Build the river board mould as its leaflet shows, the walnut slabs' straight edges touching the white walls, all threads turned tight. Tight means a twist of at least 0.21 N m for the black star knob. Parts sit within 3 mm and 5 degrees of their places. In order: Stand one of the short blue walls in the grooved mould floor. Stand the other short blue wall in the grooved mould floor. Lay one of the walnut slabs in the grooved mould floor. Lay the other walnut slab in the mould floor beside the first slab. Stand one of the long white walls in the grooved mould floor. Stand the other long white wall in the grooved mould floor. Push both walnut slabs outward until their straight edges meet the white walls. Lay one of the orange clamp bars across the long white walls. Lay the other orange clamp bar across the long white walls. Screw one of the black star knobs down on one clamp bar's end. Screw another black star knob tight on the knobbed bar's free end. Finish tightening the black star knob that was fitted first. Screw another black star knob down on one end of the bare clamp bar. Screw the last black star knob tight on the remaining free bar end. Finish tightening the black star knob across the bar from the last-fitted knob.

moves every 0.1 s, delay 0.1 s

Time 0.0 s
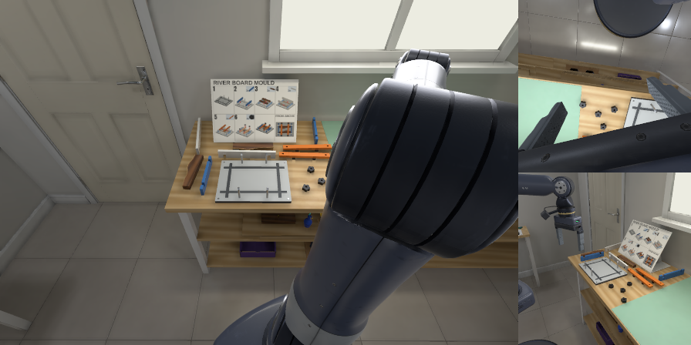C546 R568600349500600500409500459110e524527278

hold
B504501495
B514504483
B528507468
B541509454
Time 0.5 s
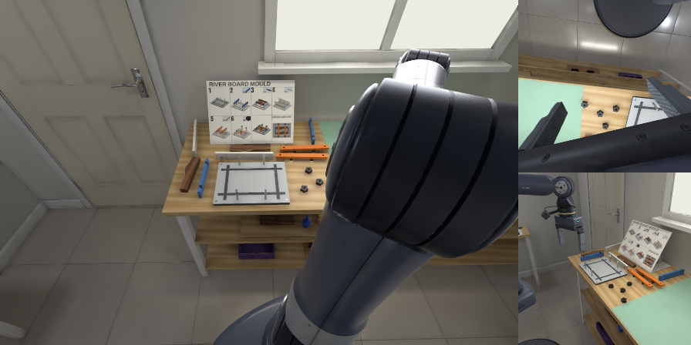C546 R567600349500600500409500459110e524527279

B551511442
B557512435
B560512431
B558511433
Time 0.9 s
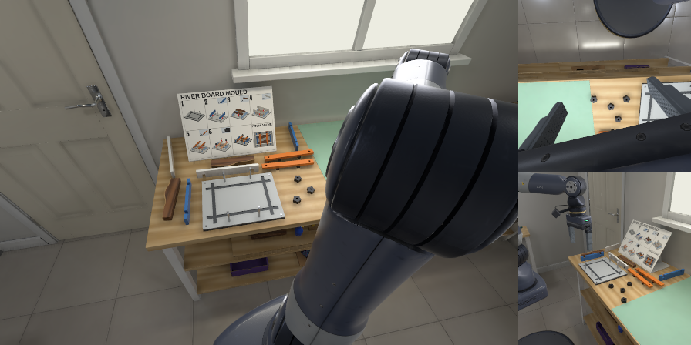C546 R568600349501600500409500459110e526527276

B551511440
B544510449
B532507463
B518504479
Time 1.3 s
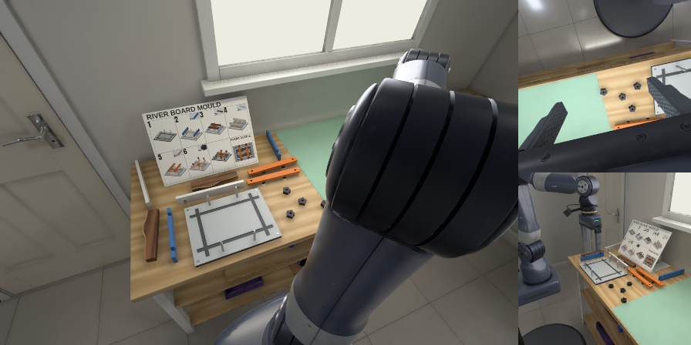C546 R568600349501600500409500459110e526527277

hold
hold
hold
hold
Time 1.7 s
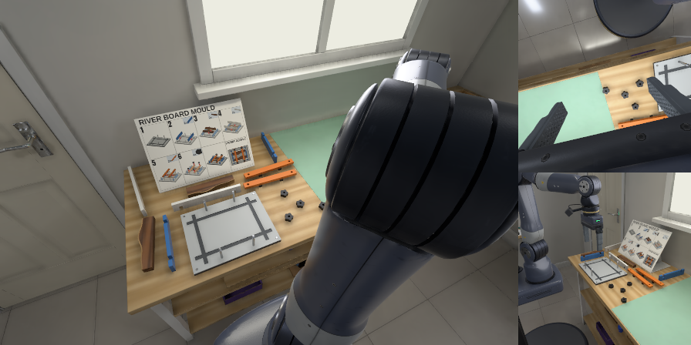C546 R568600349500600500409500459110e524527278

R490505500500500500460
R478510499500500500460
R466515499500501500460
R459520500500501500460
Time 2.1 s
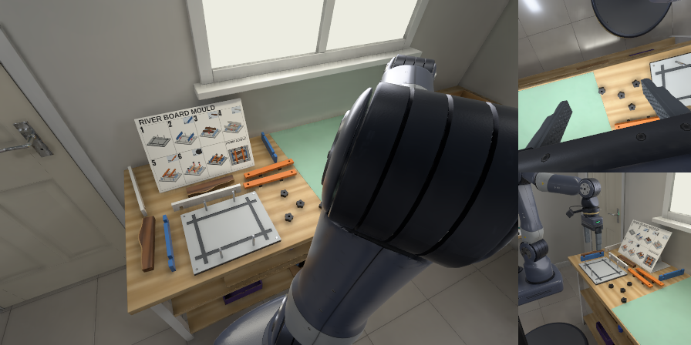C546 R559604349501600500409500459087e522527276

R455522500500500500460
R453523499500500501460
R452523499500501501460
R452523500500501501466
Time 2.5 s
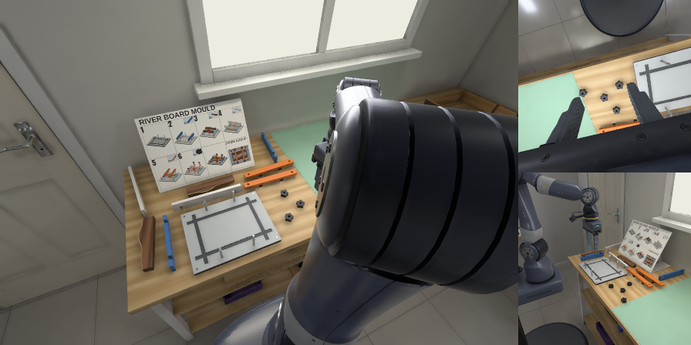C546 R536616349501600500408501460047e521527272

R452522500
R453523500
R452524499500501501500
R452523500
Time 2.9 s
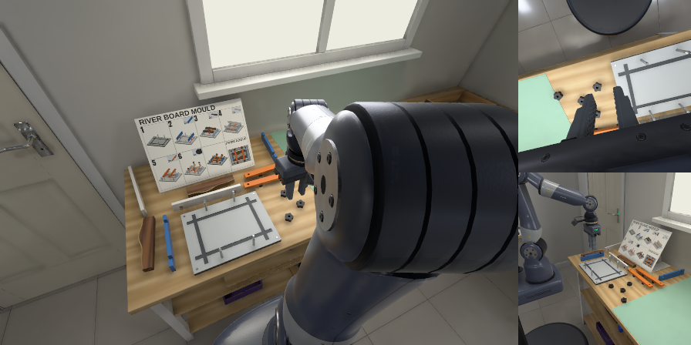C546 R516626349501600500408500461026e521527275

R452522500
R453523500500501501500
R452524500
R452523500
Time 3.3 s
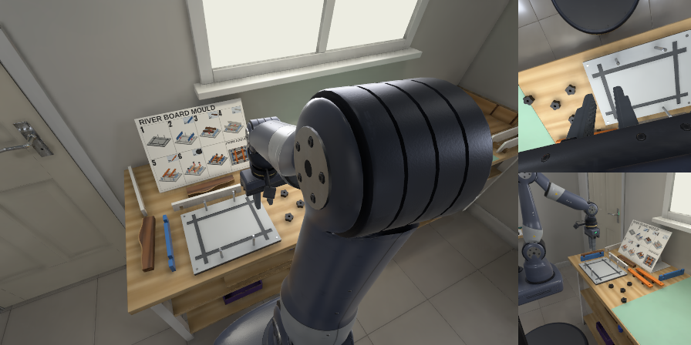C546 R495636349501600499408500462026e518528283

R452523500
R452523500500501501500
R452523500
R453523500
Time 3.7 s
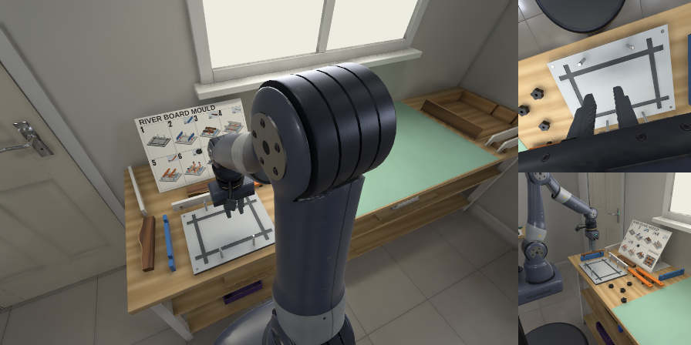C546 R474646349501600500407500462026e508531294

R453523500500501501500
R452523500
R451523501
R452523500
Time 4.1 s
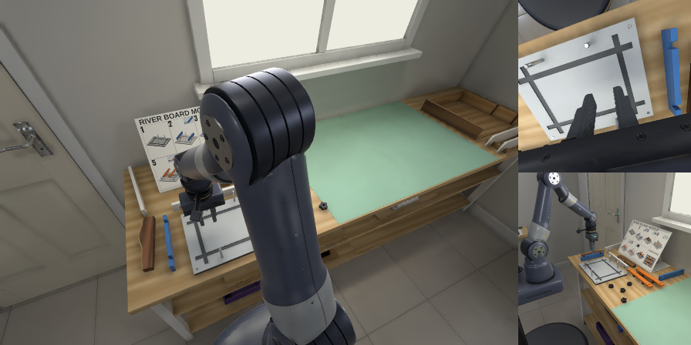C546 R454656349501600499407500463026e495537303

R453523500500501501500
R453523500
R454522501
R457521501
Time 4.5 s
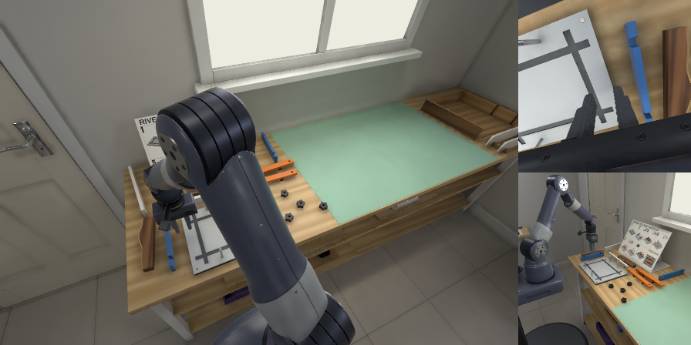C546 R436665349500600499407500464026e480546309

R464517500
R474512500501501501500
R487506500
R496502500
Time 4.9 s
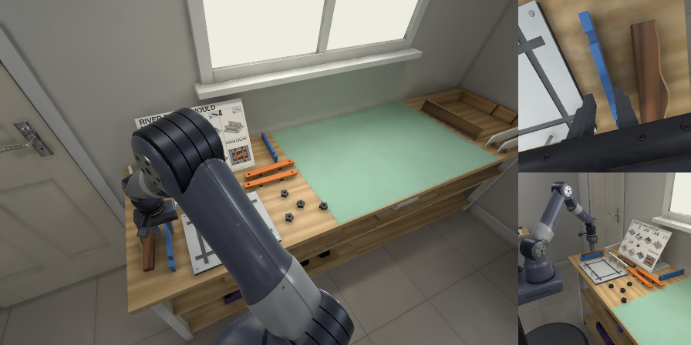C546 R424671349500600500406500465026e472553311

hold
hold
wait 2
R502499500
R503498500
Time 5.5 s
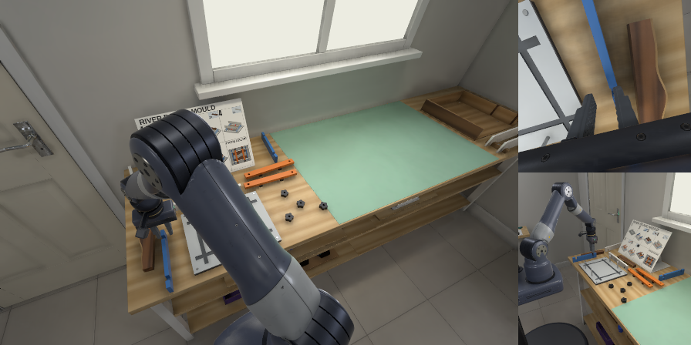C546 R424671349500600500406500465026e472553311

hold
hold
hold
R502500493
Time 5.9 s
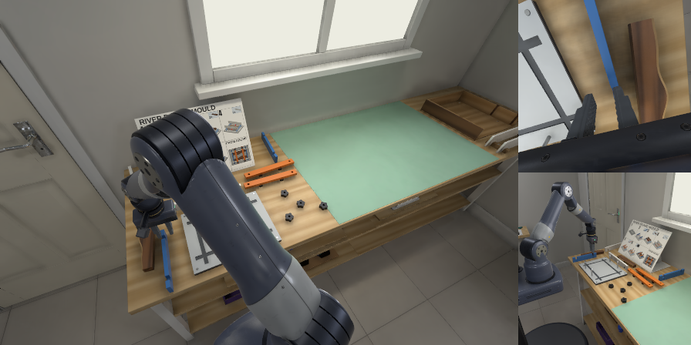C546 R424670349500600500406500465026e472552311

R503501484
R505501472
R506502465
R505501470
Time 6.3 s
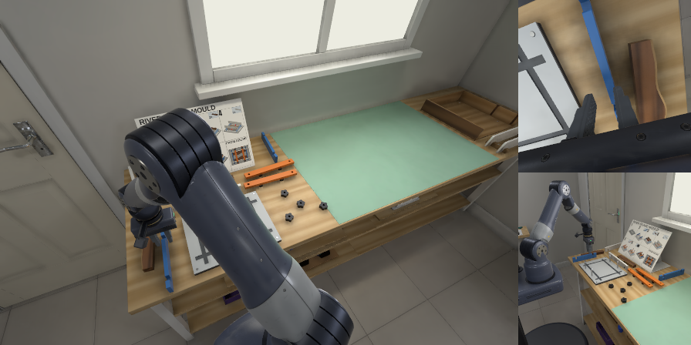C546 R426671339500600500406500465026e472549306

R504501479499500499500
R503500490
hold
hold
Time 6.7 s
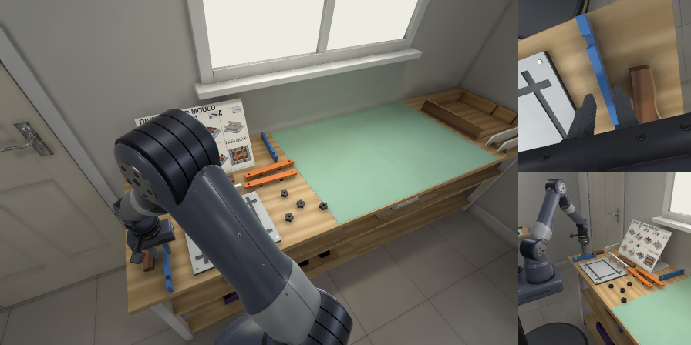C546 R427672333501600500406500465026e472548304

hold
R500506500
R500513501500500501500
R500519501
R501522501
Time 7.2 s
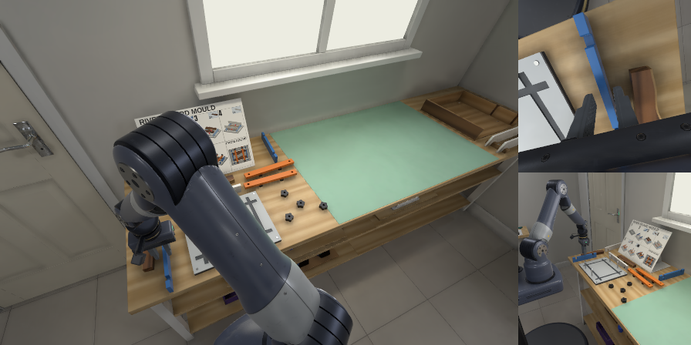C546 R426677334500600499406500465026e469551306

R501518500
R501512500
R501505500
R501501500
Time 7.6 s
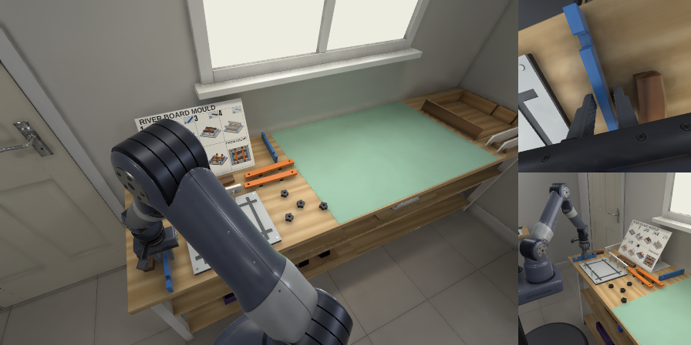C546 R426683334500600499406500465026e467555308

hold
R501499500500500500474
hold
hold
hold
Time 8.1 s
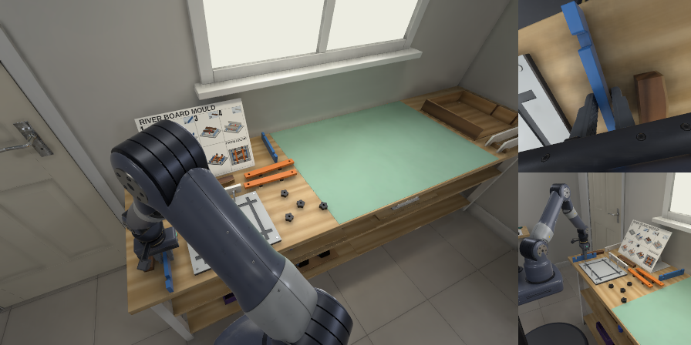C546 R426683334500600499406500465012e467555308

hold
hold
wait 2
R502491500
R504482503
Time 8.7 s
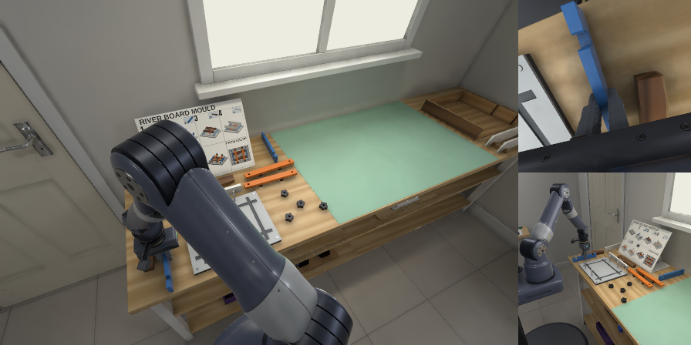C546 R426680334500600500406500465012e467554307

R514476512500499500500
R525477521
R533485528500499500500
R535494531500498500500
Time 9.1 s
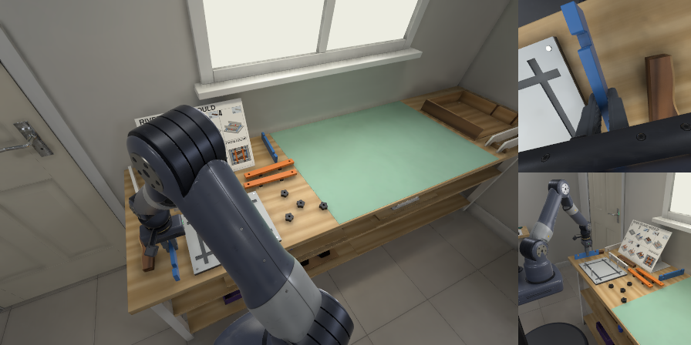C546 R435673342500600499407499464012e476548309

R534501530
R530505527
R521510519501499499500
R512512510
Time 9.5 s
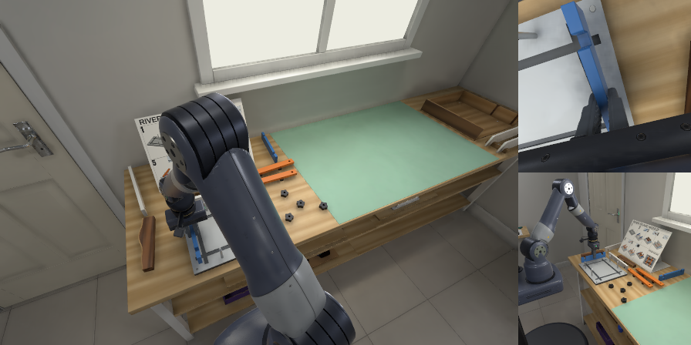C546 R447675353500600499408500462012e481549316

R505508504
hold
hold
hold
hold
